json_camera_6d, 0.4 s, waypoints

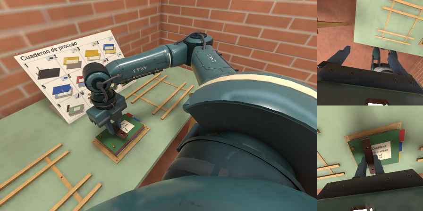R -157 81 491, 0 73 68, 58 -56 59, 21. L -390 207 -11, 0 73 68, 59 -55 59, 110. Base. Head -54 43. Camera 465, 0 -73 -68
{"right": {"position": [-0.157, 0.081, 0.491], "rotation": [-0.814, -0.396, 0.425, 0.581, -0.556, 0.594], "gripper": 0.021}, "left": {"position": [-0.390, 0.207, -0.011], "rotation": [-0.805, -0.404, 0.434, 0.593, -0.549, 0.589], "gripper": 0.110}, "base": [0.000, 0.000, 0.000], "head": [-0.936, 0.750]}

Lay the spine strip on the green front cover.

{"right": {"position": [-0.166, 0.090, 0.483], "rotation": [-0.813, -0.397, 0.426, 0.582, -0.556, 0.594], "gripper": 0.015}, "left": {"position": [-0.390, 0.207, -0.011], "rotation": [-0.805, -0.404, 0.434, 0.593, -0.549, 0.589], "gripper": 0.110}, "base": [0.000, 0.000, 0.000], "head": [-0.936, 0.750]}
